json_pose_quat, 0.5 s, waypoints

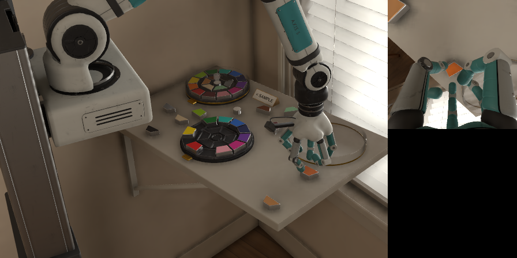R 567 -42 44, 0 0 -100, 94 33 0, 41, tips 0 -28 146, 26 -9 108, 17 23 146, -17 23 146, -25 -9 108. Base. Camera -103 -1139 956, 27 80 -53, 93 -37 -8
{"arm": {"position": [0.567, -0.042, 0.044], "rotation": [0.002, -0.579, -0.815, 0.001], "gripper": 0.041, "thumb": [0.000, -0.028, 0.146], "index": [0.026, -0.009, 0.108], "middle": [0.017, 0.023, 0.146], "ring": [-0.017, 0.023, 0.146], "little": [-0.025, -0.009, 0.108]}, "base": [0.000, 0.000, 0.000]}

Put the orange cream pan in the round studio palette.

{"arm": {"position": [0.568, -0.042, 0.018], "rotation": [0.001, -0.581, -0.814, 0.001], "thumb": [0.000, -0.029, 0.147], "index": [0.026, -0.009, 0.109], "ring": [-0.017, 0.024, 0.147], "little": [-0.026, -0.008, 0.109]}}
